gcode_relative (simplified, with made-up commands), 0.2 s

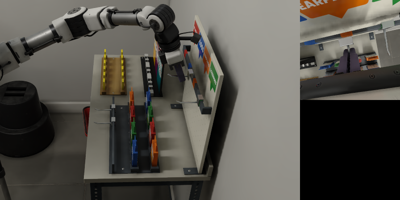R 902 -87 312, 38 -1 -92, 0 -100 1, 3. Base. Camera 677 -1064 971, 10 79 -61, 99 -8 6

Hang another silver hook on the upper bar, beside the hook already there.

G91 G1 X9.0 Y0.8 Z-4.0 A0.0 B0.0 C0.0 S0.0
